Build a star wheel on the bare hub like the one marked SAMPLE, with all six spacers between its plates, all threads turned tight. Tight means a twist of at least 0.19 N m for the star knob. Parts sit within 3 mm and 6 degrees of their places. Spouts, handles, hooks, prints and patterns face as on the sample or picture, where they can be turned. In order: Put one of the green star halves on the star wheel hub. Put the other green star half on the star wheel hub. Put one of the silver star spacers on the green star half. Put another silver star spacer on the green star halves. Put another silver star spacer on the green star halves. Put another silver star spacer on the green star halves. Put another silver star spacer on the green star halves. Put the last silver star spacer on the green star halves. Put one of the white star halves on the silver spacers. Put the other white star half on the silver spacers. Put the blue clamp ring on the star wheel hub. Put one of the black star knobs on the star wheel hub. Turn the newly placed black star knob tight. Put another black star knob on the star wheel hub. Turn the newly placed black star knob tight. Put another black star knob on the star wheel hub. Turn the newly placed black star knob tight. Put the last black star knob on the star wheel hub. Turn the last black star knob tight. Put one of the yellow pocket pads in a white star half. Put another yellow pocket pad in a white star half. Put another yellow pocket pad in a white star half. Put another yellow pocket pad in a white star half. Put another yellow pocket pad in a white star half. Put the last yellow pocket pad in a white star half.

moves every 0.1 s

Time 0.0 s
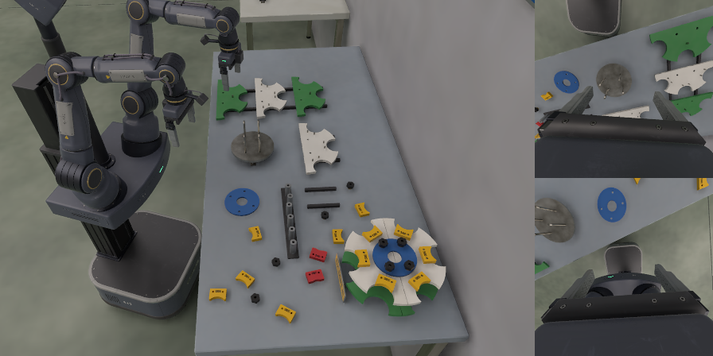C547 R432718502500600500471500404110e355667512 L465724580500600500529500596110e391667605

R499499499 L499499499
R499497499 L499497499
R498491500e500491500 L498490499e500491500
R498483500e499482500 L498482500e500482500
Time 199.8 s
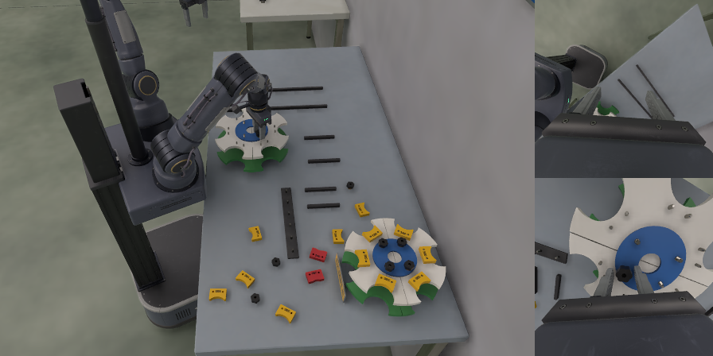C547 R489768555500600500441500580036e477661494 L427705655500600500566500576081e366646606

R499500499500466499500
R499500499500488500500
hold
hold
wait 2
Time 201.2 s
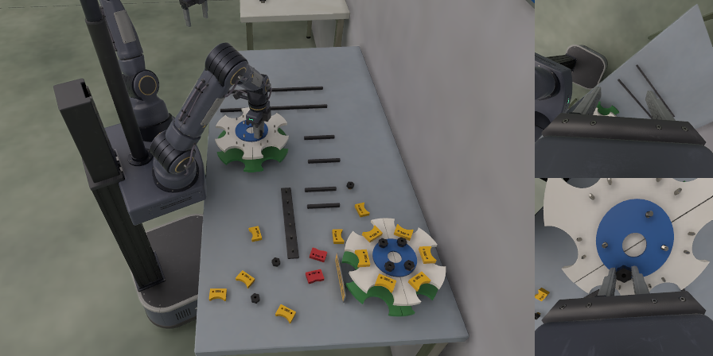C547 R489768555500600499552500585027e469656501 L427705655500600500566500576081e366646606

R499500499501559500500
R500500499501559500500
R500500499501559500500
R500500499501560500500
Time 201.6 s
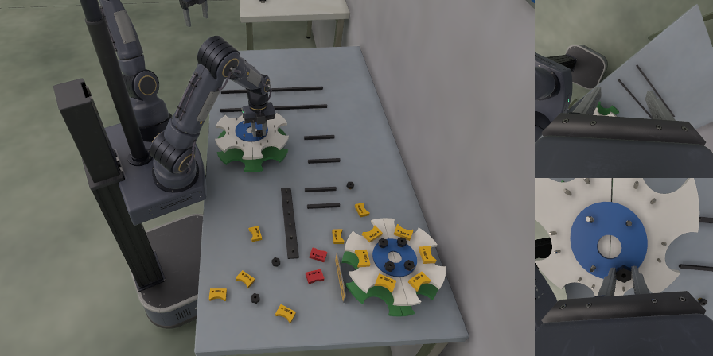C547 R489768555500600499599500512027e464654506 L427705655500600500566500576081e366646606

R500500499501558500500
R500500499501560500500
R500500499500560500500
R500500499500557500500
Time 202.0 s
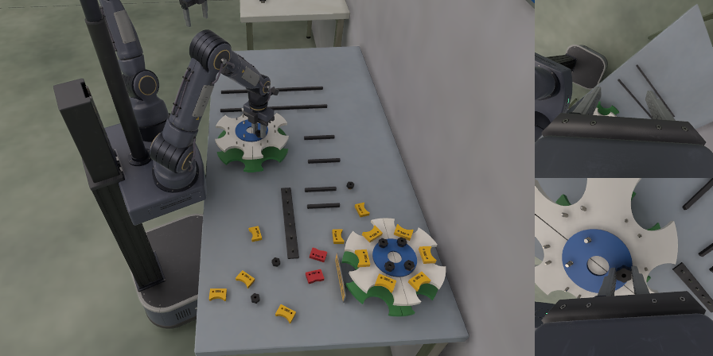C547 R489768555499600500572500430027e458652512 L427705655500600500566500576081e366646606

R500499499500476500500
hold
hold
hold
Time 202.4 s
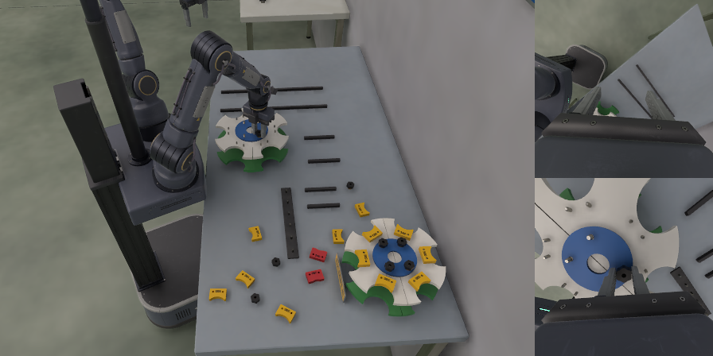C547 R489768555499600500584500446027e460653510 L427705655500600500566500576081e366646606

hold
R500499499500509500500
R500499499500517500500
R500499499500513500500
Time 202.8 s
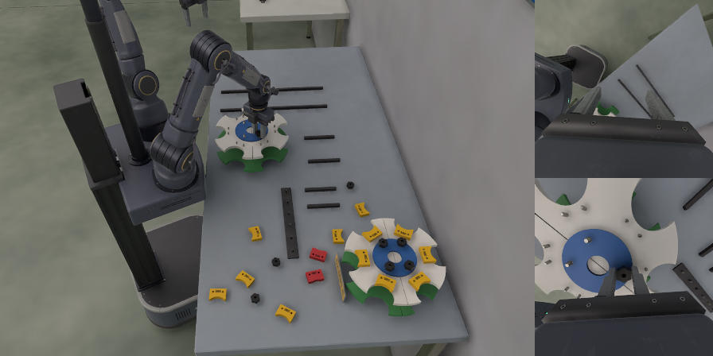C547 R489768555499600500577500436027e459652511 L427705655500600500566500576081e366646606

hold
R500499499500502500500
hold
R500499499500503500500
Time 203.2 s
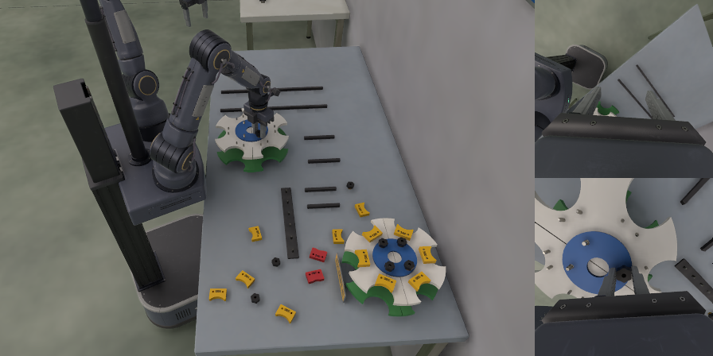C547 R489768555499600500574500433027e459652511 L427705655500600500566500576081e366646606

R500499499500511500500
R500499499501519500500
R500499499500515500500
hold
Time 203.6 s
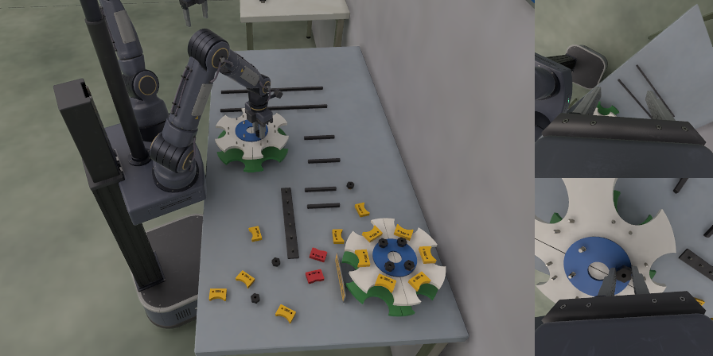C547 R489768555499600500562500421027e457652512 L427705655500600500566500576081e366646606

hold
R500499499501502500511
hold
hold
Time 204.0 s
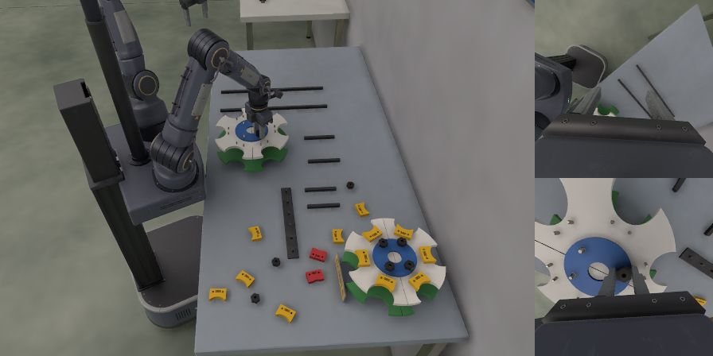C547 R489768555499600500561500421034e457652512 L427705655500600500566500576081e366646606

hold
R499500499500501500500
hold
hold
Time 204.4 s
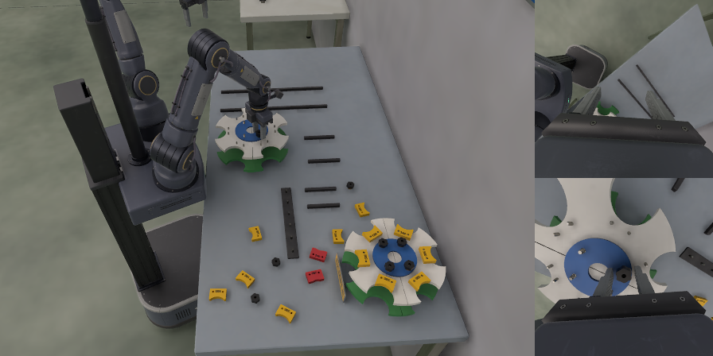C547 R489768555499600500560500420038e457652512 L427705655500600500566500576081e366646606

hold
R499491499
R501482497500499500504
R514477492500497500500
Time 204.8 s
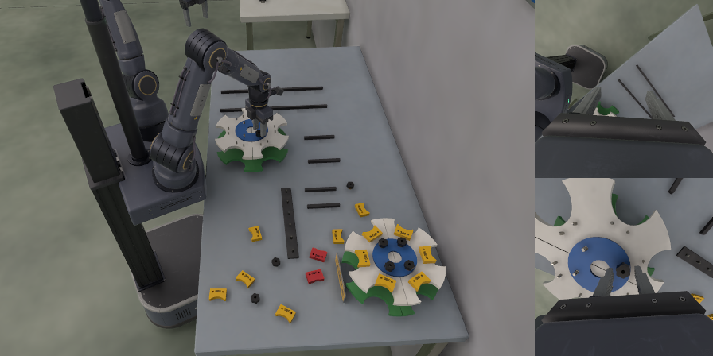C547 R490764554499600500561500421038e456651510 L427705655500600500566500576081e366646606

R529479486500494500500
R543489480500491500500
R552501475500489500500
R554509474500489499500
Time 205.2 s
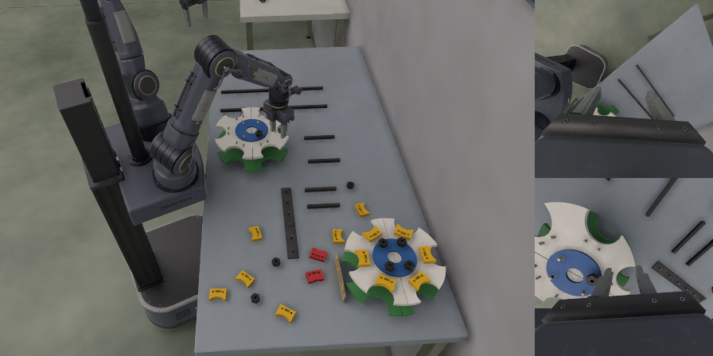C547 R510761545499600500571501430042e463653504 L427705655500600500566500576081e366646606

R554512474500489499500
R553515475500489499500
R553517475500489499500
R553519475500488500500
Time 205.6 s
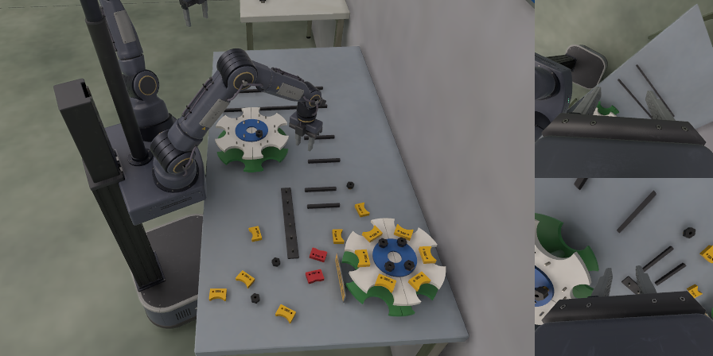C547 R533768535499600500582500443042e477662502 L427705655500600500566500576081e366646606

R553520475500489500500
R551522476501489499500
R551524476501489499500
R549525477500490499500
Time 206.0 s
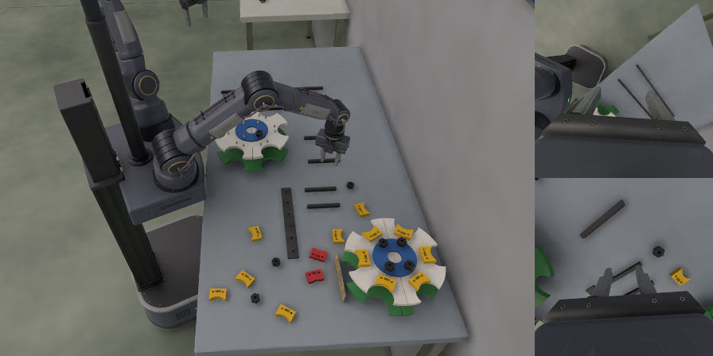C547 R556778524499600500591501458042e492678500 L427705655500600500566500576081e366646606

R548526478500490499500
R542526481500491499500
R533524485500493499500
R520519491500496499500
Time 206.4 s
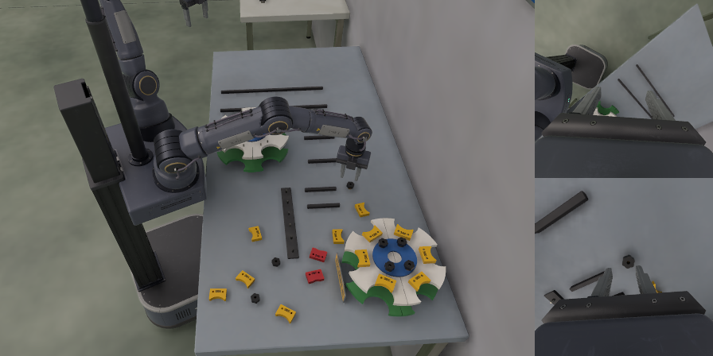C547 R573789516499600500595501469042e503699498 L427705655500600500566500576081e366646605

R508515496500498499500
R501508500
hold
R499499500
hold
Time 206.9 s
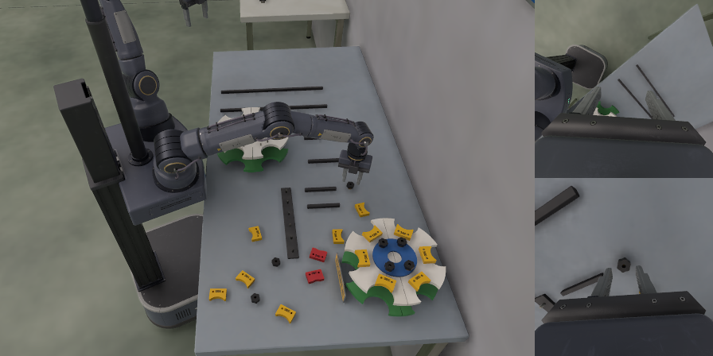C547 R575792516500600500595500470042e504704498 L427705655500600500566500576081e366646605

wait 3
R499499500
hold
hold
R499503501500501500500
R499508502
R499513501500501500500
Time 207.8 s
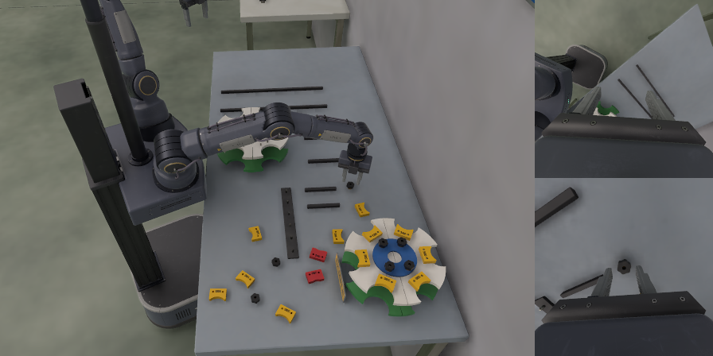C547 R574794516500600500595500469042e504705499 L427705655500600500566500576081e366646605

R499516500
R499513499
R499509499
hold
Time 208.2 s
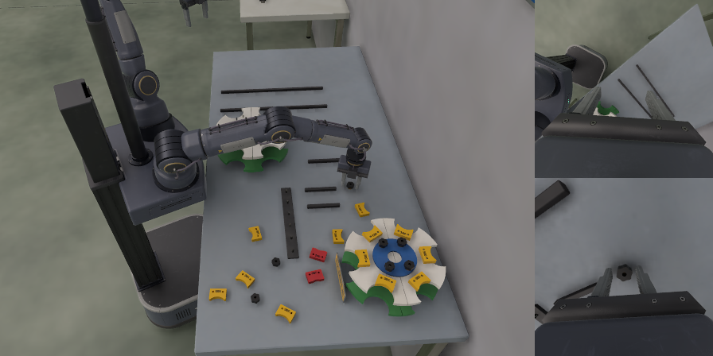C547 R574800516500600500595500469042e505709499 L427705655500600500566500576081e366646605

hold
R499499500500500499473
hold
hold
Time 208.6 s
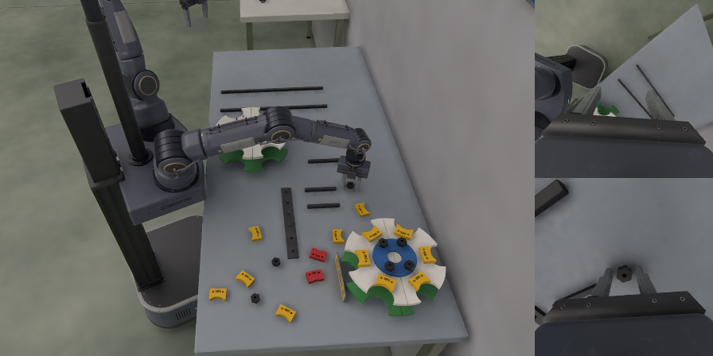C547 R575800516500600500595500469042e505708499 L427705655500600500566500576081e366646605

hold
hold
hold
hold
hold
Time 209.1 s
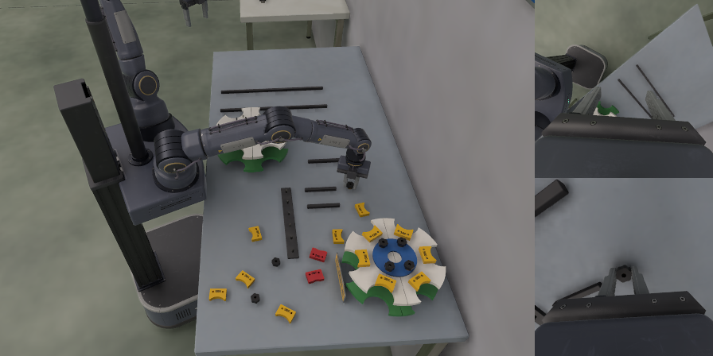C547 R575800516500600500595500469026e505708499 L427705655500600500566500576081e366646605

R499491500
R498480500500499500500
R492467504500493500500
R483460510500485500500
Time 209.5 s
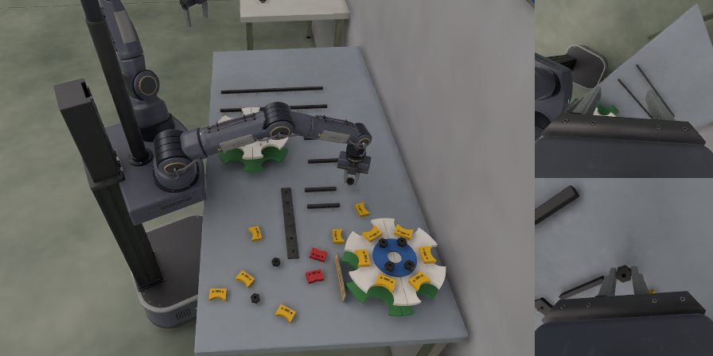C547 R573793517500600500596500473026e504702498 L427705655499600500566500576081e366646605

R471460519500473500500
R459466527500462501500
R454472530500457501500e478459502
R452475531500455500500
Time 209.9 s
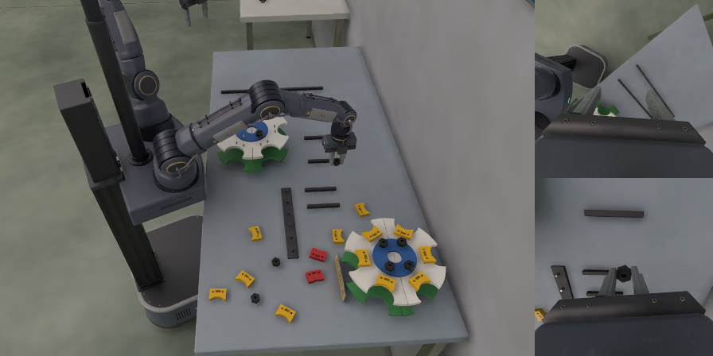C547 R558777528500600500597500525026e495682498 L427705655499600500566500576081e366646605

R452478530500455500500
R452479531500455500500
R451478532500454501500
R452479531500455501500
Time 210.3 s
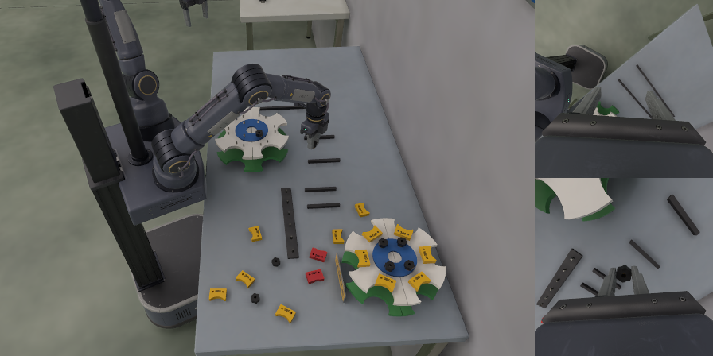C547 R537768542500600500559500581026e486669497 L427705655499600500566500576081e366646606

R450482532500453500500
R450485532500452500500
R449488533500451501500
R449491533500451501500
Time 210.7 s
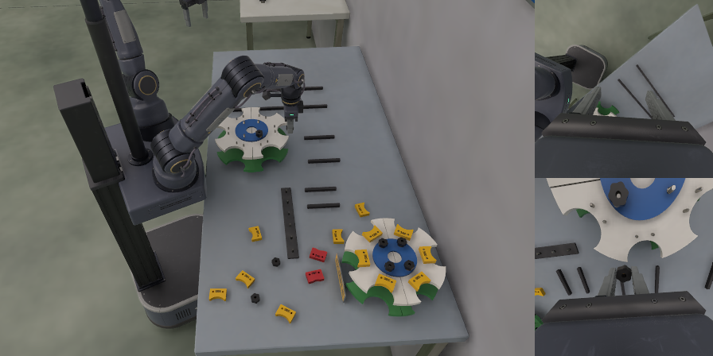C547 R515761557500600500489500599026e480664498 L427705655500600500566500576081e366646606

R449495532500452500500
R449498531500453500500
R454500529501457501500
R463502524501465501500
